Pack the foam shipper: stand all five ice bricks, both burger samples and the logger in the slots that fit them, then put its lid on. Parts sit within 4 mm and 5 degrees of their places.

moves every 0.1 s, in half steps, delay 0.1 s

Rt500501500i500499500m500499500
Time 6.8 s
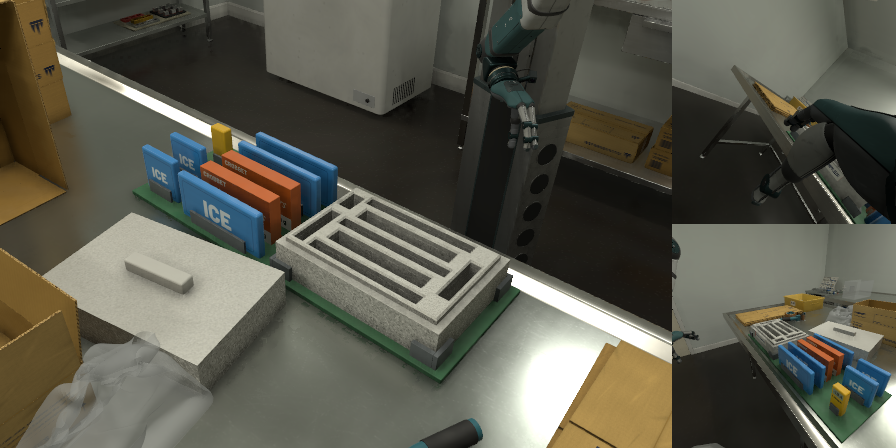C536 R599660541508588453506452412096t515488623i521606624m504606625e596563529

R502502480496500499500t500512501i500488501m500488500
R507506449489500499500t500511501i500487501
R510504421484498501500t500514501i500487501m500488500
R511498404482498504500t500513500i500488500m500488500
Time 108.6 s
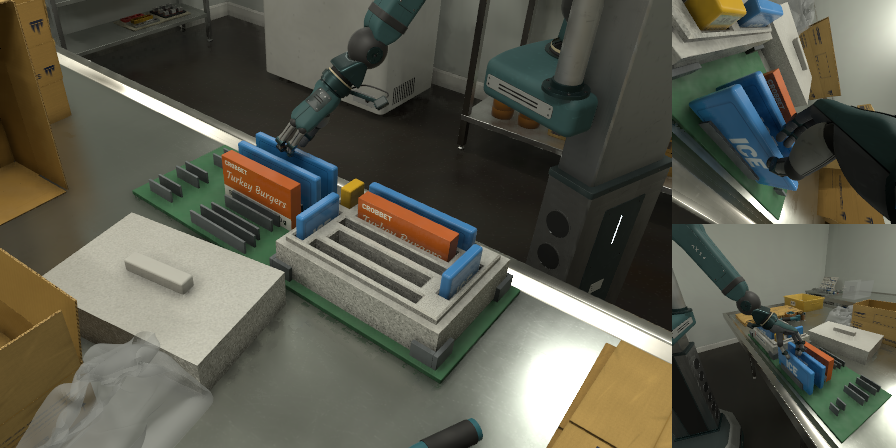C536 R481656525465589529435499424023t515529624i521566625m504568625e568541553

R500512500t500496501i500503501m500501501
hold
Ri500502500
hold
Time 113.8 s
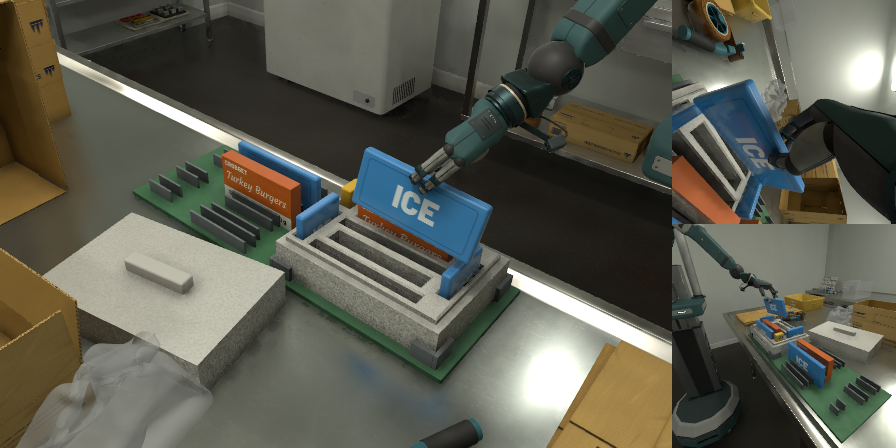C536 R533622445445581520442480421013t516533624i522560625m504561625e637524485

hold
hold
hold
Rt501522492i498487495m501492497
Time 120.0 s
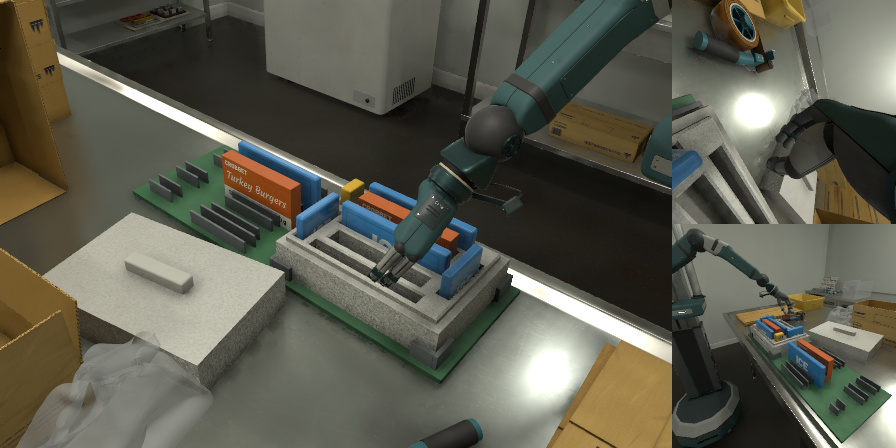C536 R519644421461589523448500415025t515527625i521567625m505567625e618548469

B517500495
B530500491
B541499487
B550499484
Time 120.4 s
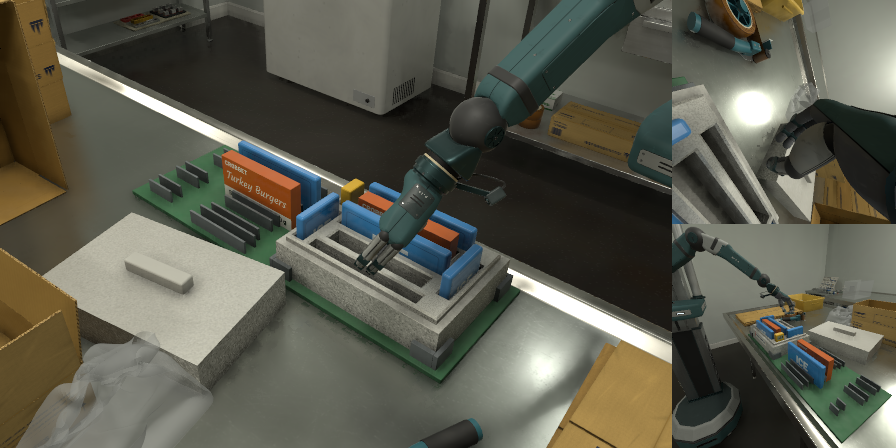C536 R511644433461589524446500416025t515527625i521567625m505567625e610548479

B558499483
B564499482
B568499480
R499500503 B569499480
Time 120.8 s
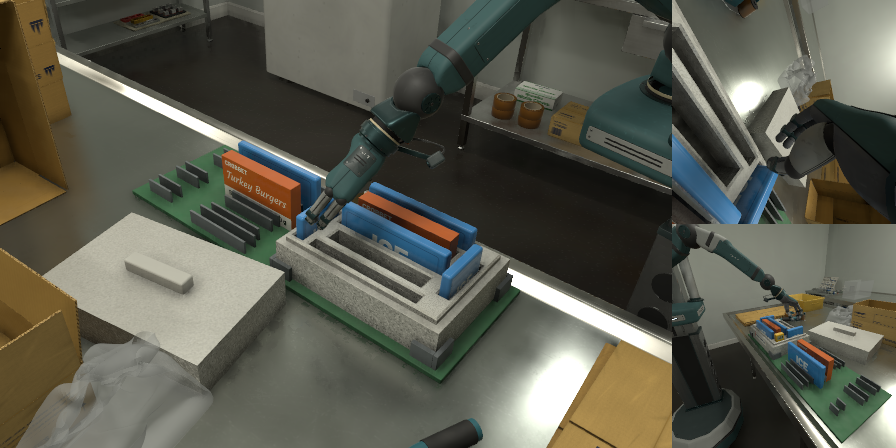C536 R489644465463589526441500419025t515527625i521567625m505567625e593548503

B567499480
B563499481
B557499483
B550499485
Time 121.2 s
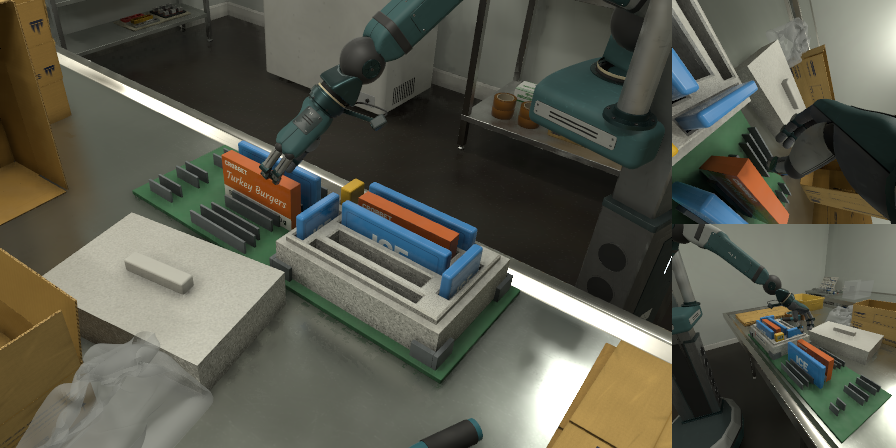C536 R473644492464589528438500422025t515527625i521567625m505567625e577548528

B540499489
B528499493
R503498497 B515500497
hold
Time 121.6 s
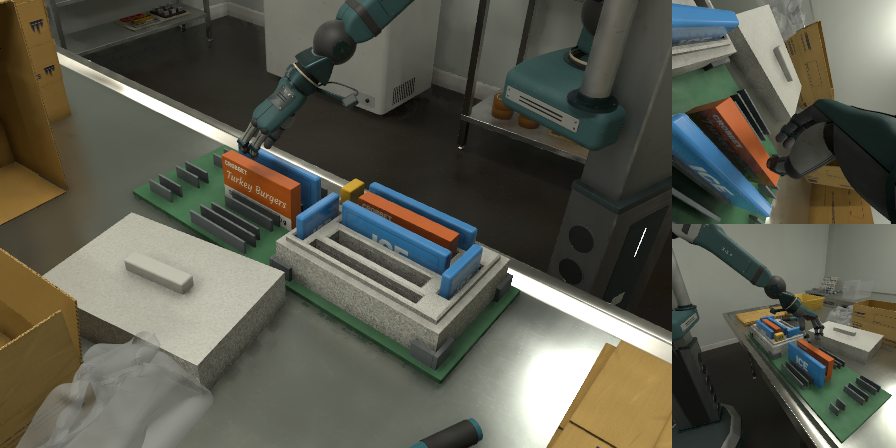C536 R464644507465589529436499424025t515527625i521567625m505567625e569548540

hold
hold
hold
hold
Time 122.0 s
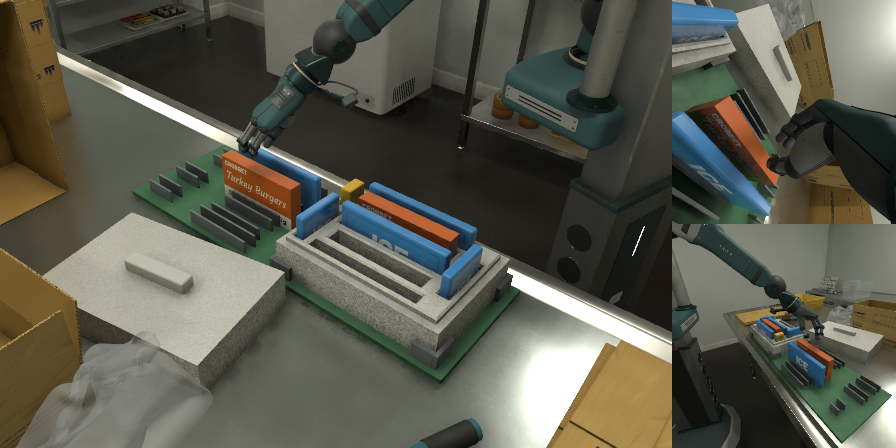C536 R464644507465589529436500423025t515527625i521567625m505567625e569548540

hold
hold
R499516498t500494500i500507500m500507500
R501532496
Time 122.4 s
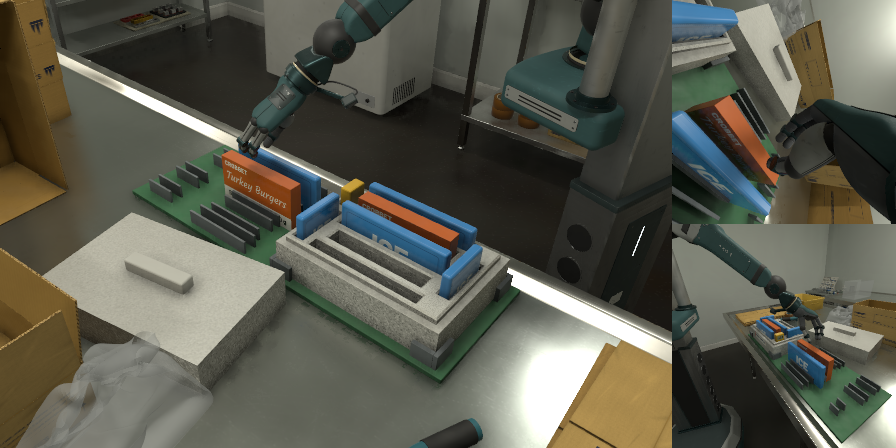C536 R465645507465589529436499423027t515526625i521568625m505568625e569549540

R500540494
R501536496
R501536497500500500500
R502536499
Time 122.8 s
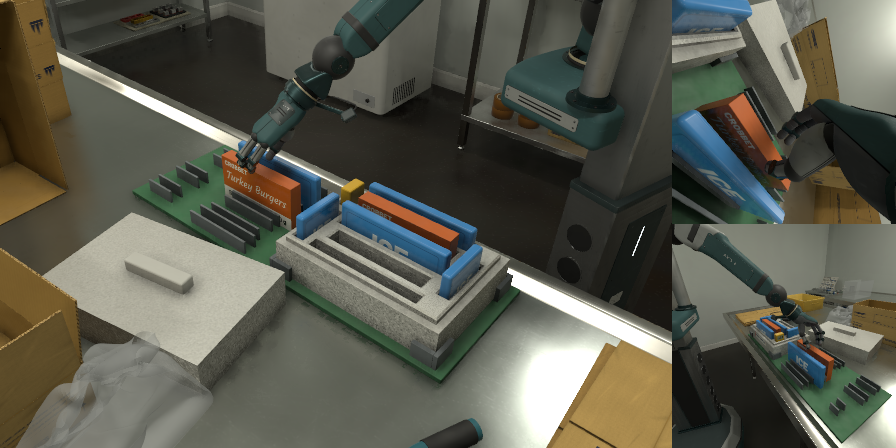C536 R465653506465589529436500423038t515521624i521574625m505574625e566553539

R500530500
R500522500
R501512502
hold
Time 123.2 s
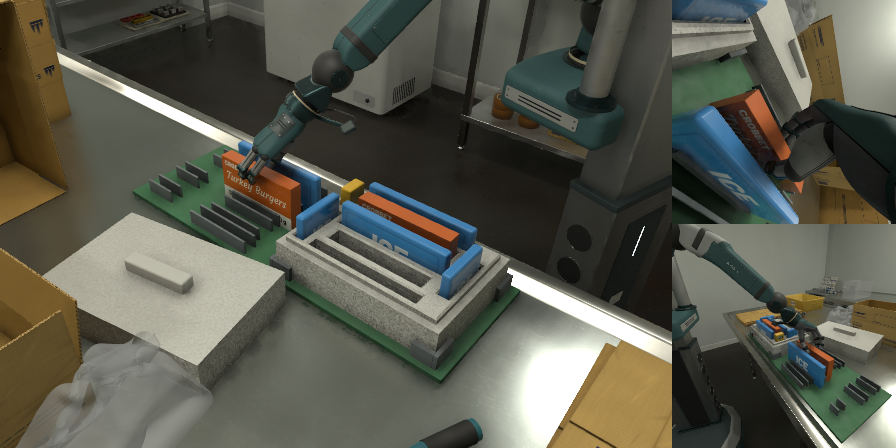C536 R464658506465589529436500423038t515521624i521574625m505574625e565556538

hold
R502500499
Rt500506500i500495500m500496500
hold
Rm500496500
Rt500505500i500495500m500496500
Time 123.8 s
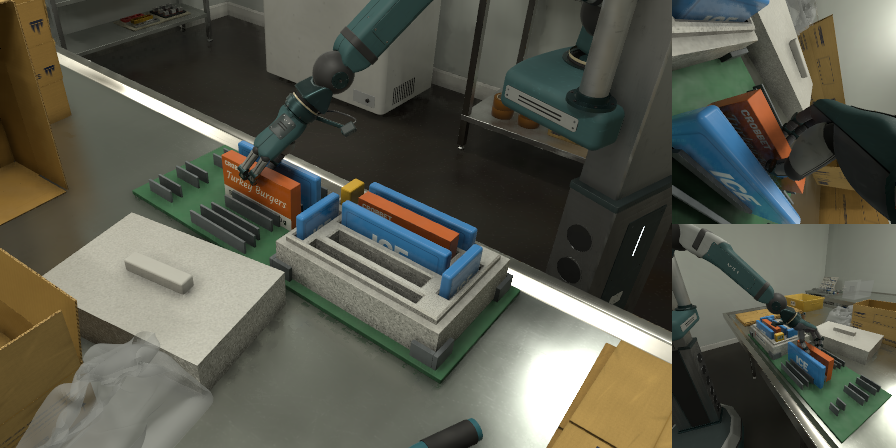C536 R465658506465589529436500423029t515526625i521569625m505570625e565556538

Rt500505500m500496500
Rt500499500i500495500m500496500
Rt501504499i500497499m499500500
Rt501513496i500493498m500498499
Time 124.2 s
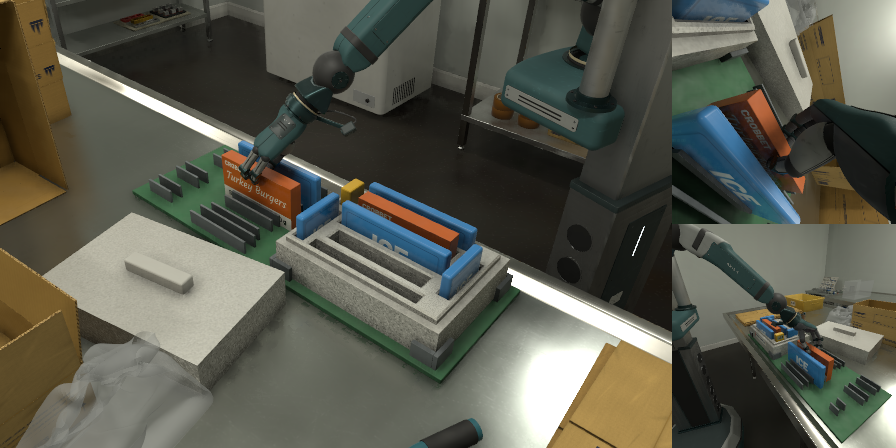C536 R465658506465589529436500423026t515526625i521566626m505567625e565556538

Rt502522493i499489496m500496498
Rt502523493i499486496m500494498
R500496500t502522493m500493498
R500476500
